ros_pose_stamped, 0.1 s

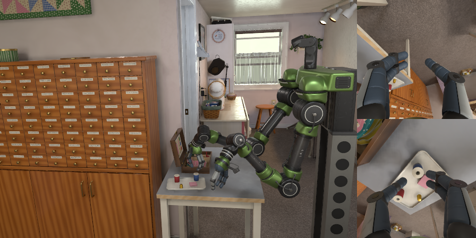R 650 -32 896, 0 0 -100, -82 57 0, 39, tips 0 -29 145, 12 27 147, -12 28 147. L 507 324 951, 26 0 -97, 49 86 13, 35, tips 0 27 145, 12 -25 146, -12 -25 147. Base. Camera 444 1636 1595, 17 -96 -23, -99 -17 -4
right_pose: {position: {x: 0.6504, y: -0.0324, z: 0.8961}, orientation: {x: 0.461, y: -0.887, z: 0.002, w: 0.002}}
right_gripper: {position: 0.0392}
right_thumb: {thumb_x: 0.0000, thumb_y: -0.0287, thumb_z: 0.1454}
right_index: {index_x: 0.0115, index_y: 0.0274, index_z: 0.1466}
right_middle: {middle_x: -0.0115, middle_y: 0.0277, middle_z: 0.1471}
left_pose: {position: {x: 0.5074, y: 0.3241, z: 0.9506}, orientation: {x: 0.259, y: 0.957, z: 0.033, w: 0.125}}
left_gripper: {position: 0.0349}
left_thumb: {thumb_x: 0.0000, thumb_y: 0.0266, thumb_z: 0.1455}
left_index: {index_x: 0.0115, index_y: -0.0255, index_z: 0.1464}
left_middle: {middle_x: -0.0115, middle_y: -0.0254, middle_z: 0.1465}
base: {forward: 0.0000, left: 0.0000, turn_left: 0.000}

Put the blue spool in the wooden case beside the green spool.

right_pose: {position: {x: 0.6499, y: -0.0343, z: 0.8532}, orientation: {x: 0.461, y: -0.887, z: 0.002, w: 0.001}}
right_gripper: {position: 0.0437}
right_thumb: {thumb_x: 0.0000, thumb_y: -0.0309, thumb_z: 0.1454}
right_index: {index_x: 0.0115, index_y: 0.0298, index_z: 0.1465}
right_middle: {middle_x: -0.0115, middle_y: 0.0301, middle_z: 0.1470}
left_pose: {position: {x: 0.5075, y: 0.3239, z: 0.9506}, orientation: {x: 0.259, y: 0.957, z: 0.033, w: 0.125}}
left_gripper: {position: 0.0352}
left_thumb: {thumb_x: 0.0000, thumb_y: 0.0270, thumb_z: 0.1456}
left_index: {index_x: 0.0115, index_y: -0.0257, index_z: 0.1467}
left_middle: {middle_x: -0.0115, middle_y: -0.0257, middle_z: 0.1467}
base: {forward: 0.0001, left: 0.0001, turn_left: 0.000}
